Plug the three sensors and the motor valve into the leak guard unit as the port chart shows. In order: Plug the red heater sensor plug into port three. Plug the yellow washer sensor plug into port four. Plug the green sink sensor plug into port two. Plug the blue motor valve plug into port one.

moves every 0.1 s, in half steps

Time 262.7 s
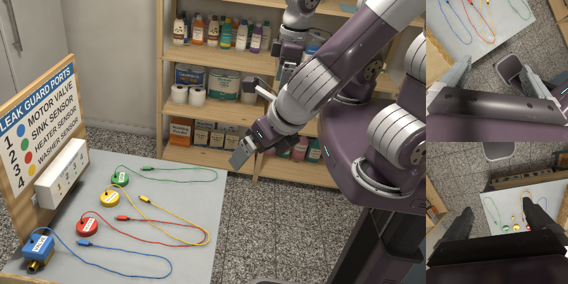C535 R556599458499600500489500401094e610506483 L533609394478590537577493563094e592508387

R501498502 L501498502
B501500504
R503500501 B503501514
B506502527
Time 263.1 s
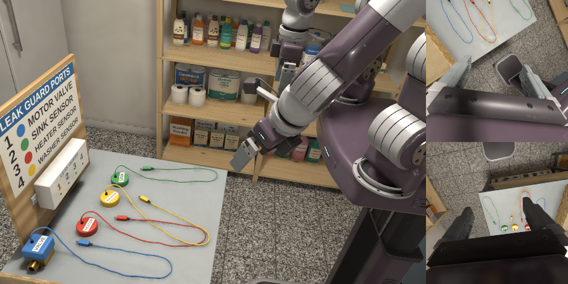C535 R555599457499600500492500400094e609506483 L533609392477590537576493565094e593508387

R499500498 L499500498 B510502540
B512503551
B514504561
B516505569
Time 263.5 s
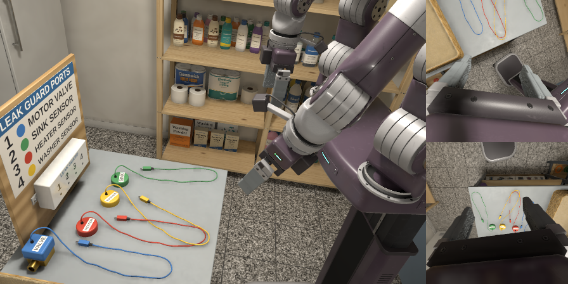C535 R546599444500600500508500400094e597506479 L536609376471590532564493576094e595508382

B518505574
B518505576
B518505576
B517505573
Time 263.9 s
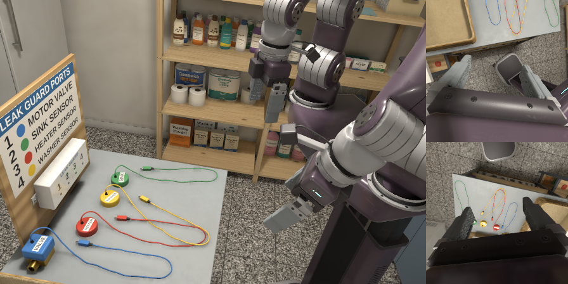C535 R539599427500600500527500404094e581506470 L542609359466590526548493587094e600508375

B516505567
B514504559
B511503549
B508502537
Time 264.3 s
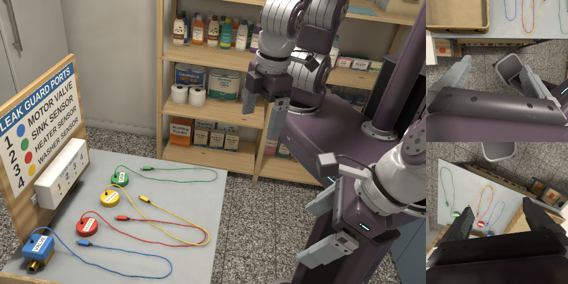C535 R536599410500600500545500411094e569506461 L552609343461590519530493595094e605508371

B505502523
B503501510
hold
hold
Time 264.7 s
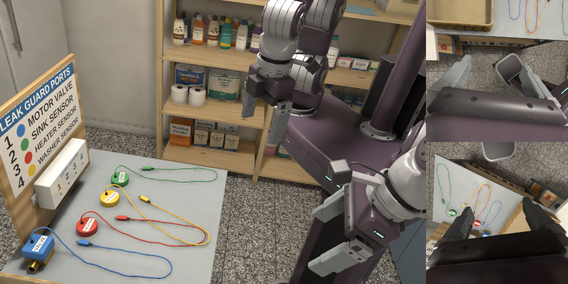C535 R536599407500600500547500412094e567506458 L554609341461590518528493596094e607508370

hold
hold
hold
R485510505501484502493
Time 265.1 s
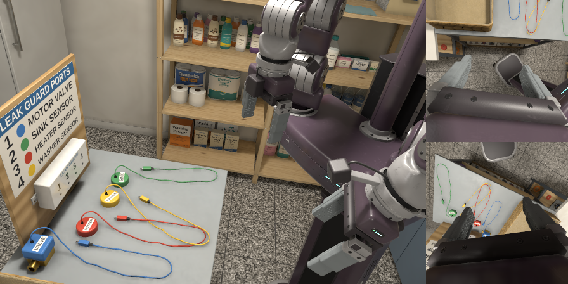C535 R536600407500600500549500413094e567506458 L554609341461590518528493596094e607508370

R467522510500468506487
R449534516501460508500
R435542521502454510493
R427550522503450509500
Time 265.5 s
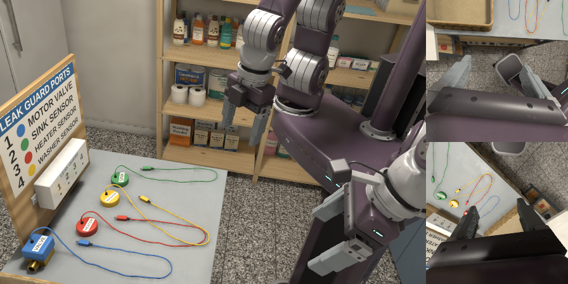C535 R524608411494600500573504432074e563507454 L554609341461590518528493596094e607508370

R423550523504448511493
R421552524504446511500
R421552524507442512494
R422552526507440514500
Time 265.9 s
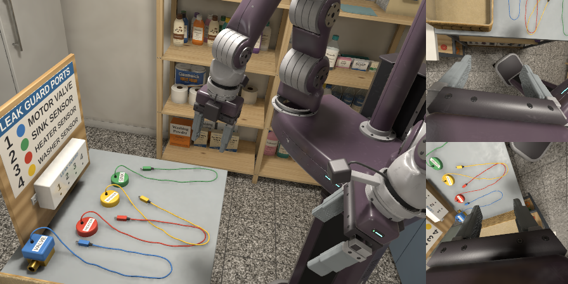C535 R507619415488599500594512467061e552510447 L554609341461590518528493596094e607508370

R421550524510438516493
R421550524512436515500
R423550523512436515493
R423552523514436514500
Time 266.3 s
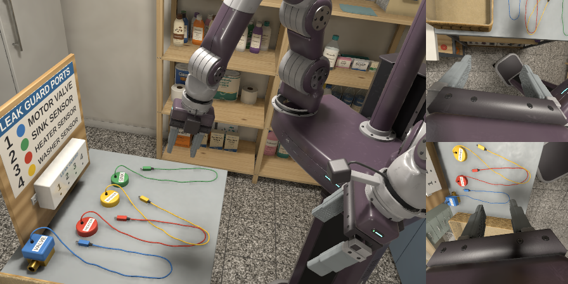C535 R491631420479598500597521514047e538516442 L554609341461590518528493596094e607508370

R427556522516436514494
R429560521518436515500
R433562522518436515493
R438566518518438515500
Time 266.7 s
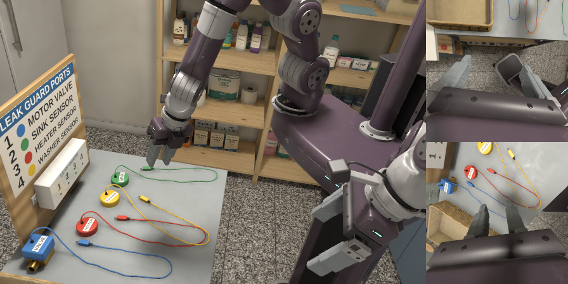C535 R476645424470596501578524558034e524527439 L553609341461590518528493596094e607508370

R442570517520440514500
R448572515520442514500
R454574514520444514500
R460578512522448513500
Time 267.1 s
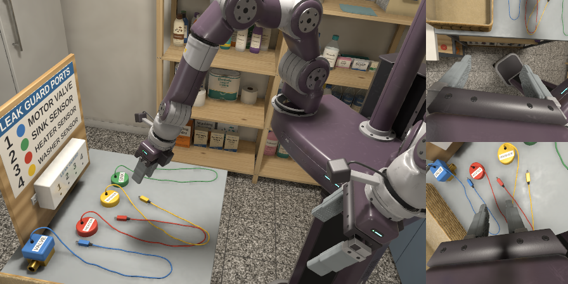C535 R466662427462593501545518588034e517544440 L554609341461590518528493596094e607508370

R465582510521450512497
R469584507521454512497
R473586508519458510500
R477580506517462511500
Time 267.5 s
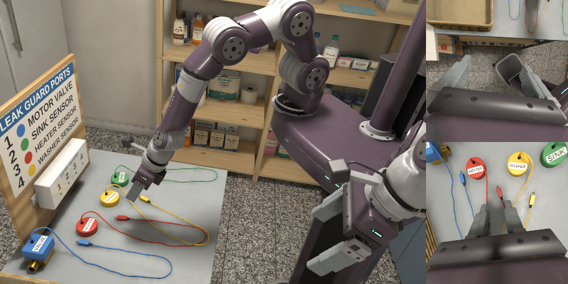C535 R459681429457590501513505599031e514565440 L553609341461590518528493596094e607508370

R481570507514468510500
R487554505508482505500
R491536503
R494516500
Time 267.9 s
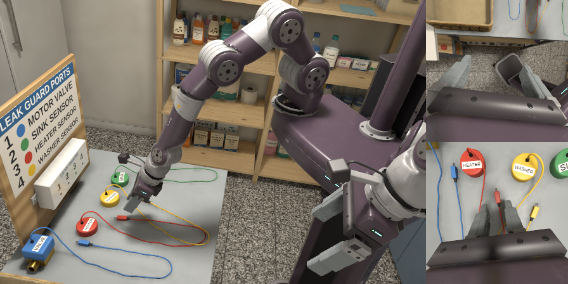C535 R456691430454589501502500600031e513578441 L553609341461590518528493596094e607508370

hold
hold
hold
hold
hold
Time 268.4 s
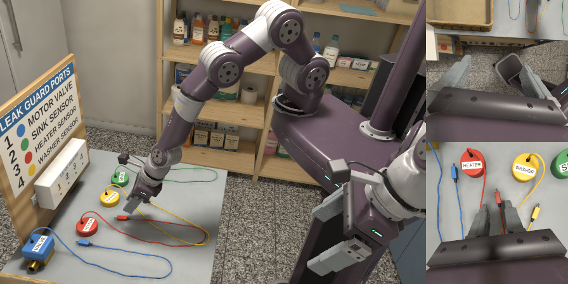C535 R456692430454589501502500600031e513579441 L554609341461590518528493596094e607508370

R503498501
R503496501
hold
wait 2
R496514501499498498500
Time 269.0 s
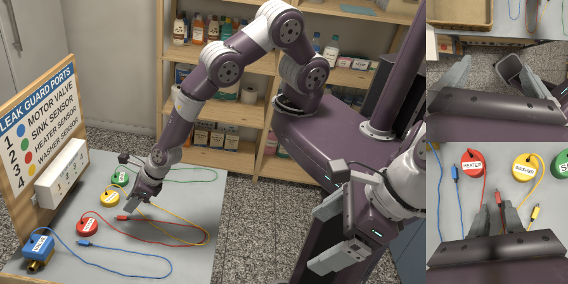C535 R456691430453589501502500600031e514579441 L554609341461590518528493596094e607508370

R490532502501498496500
R484544502501498496500
R482548502501498496500
R484540504
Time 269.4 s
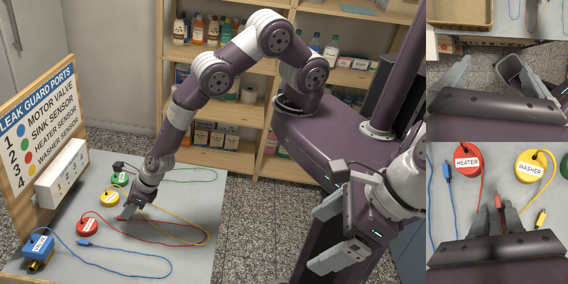C535 R453699430456590501500500600031e508586441 L553609341461590518528493596094e607508370

R490530502499500498500
R494518500
R498512501
R501510502
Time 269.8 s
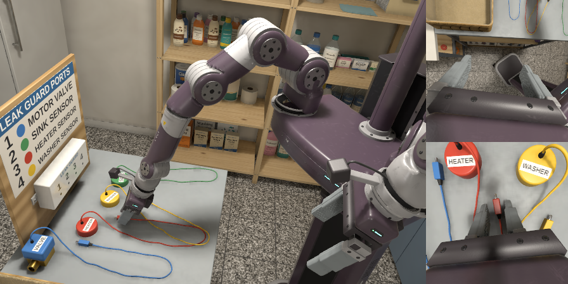C535 R451705430458591500500500600031e506591441 L554609341461590518528493596094e607508370

R503508501
R502506499
R500506500
R500508500
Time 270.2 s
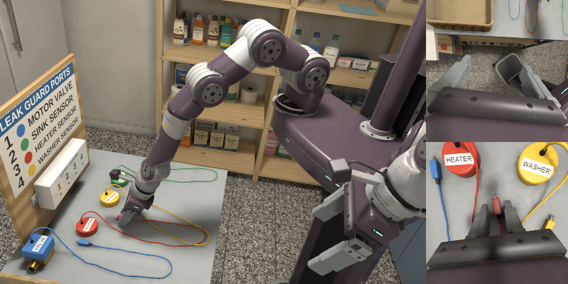C535 R451707430457590500500500600030e506593441 L554609341461590518528493596094e607508370

R500512500
hold
hold
hold
R500506500500500500492
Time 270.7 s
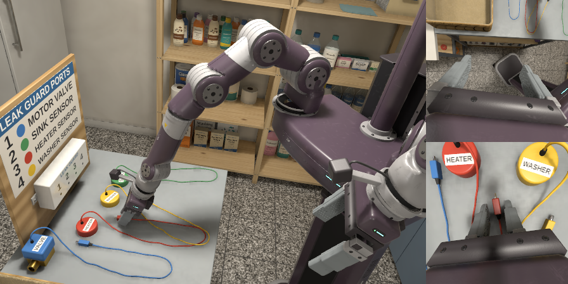C535 R451707430457590500500500600030e506593441 L554609341461590518528493596094e607508370

R500500500500500500470
hold
hold
R503498501
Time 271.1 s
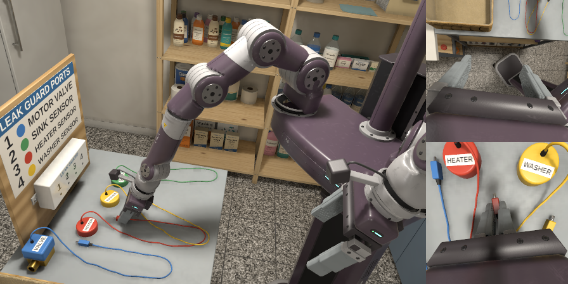C535 R451707430457590500500500600012e506593441 L553609341461590518528493596094e607508370

R503496501
R503478503
R501456504
R500432506
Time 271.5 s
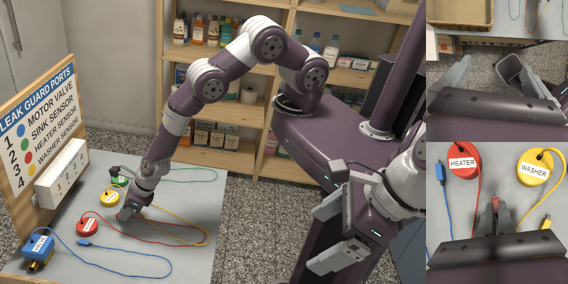C535 R451702430457590500500500600012e507589441 L553609341461590518528493596094e607508370

R499418509500502500500
R487410517500506500500
R470416530501510497500
R450438544501510497500
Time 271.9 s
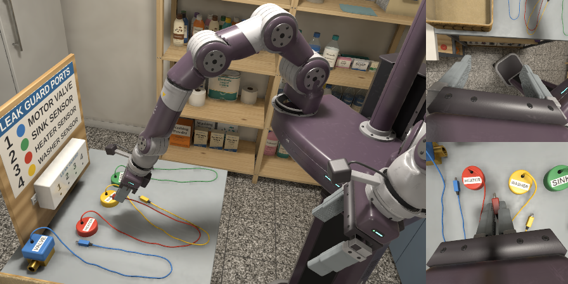C535 R449687433457590501503500600012e504572443 L554609341461590518528493596094e607508370

R434462552502510499500
R427480552500510500500
R430490547500510500500
R444494533
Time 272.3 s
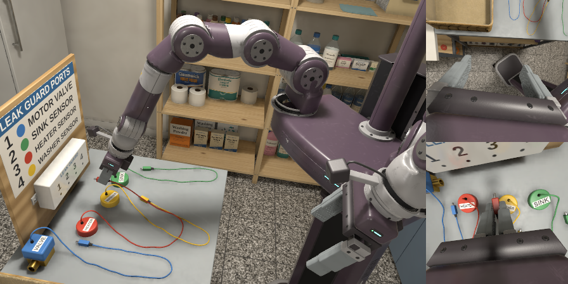C535 R433680444459591505511500599012e493568448 L553609341461590518528493596094e607508370

R460496519501504502500
R477494506
hold
hold
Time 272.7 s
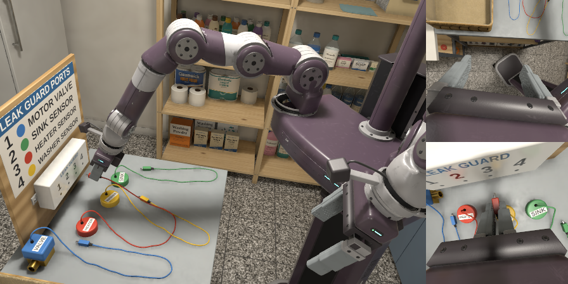C535 R428680447458591506513500599012e492571450 L554609341461590518528493596094e607508370

hold
R485496501
R473494501499500503500
R471496502
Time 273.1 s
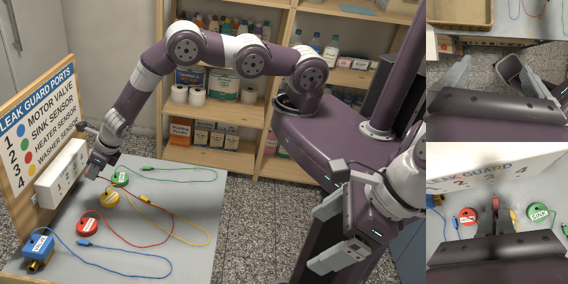C535 R425679447458591505513500599012e491572450 L553609341461590518528493596094e607508370

R474496503
R482496502
R485496501
R488496502
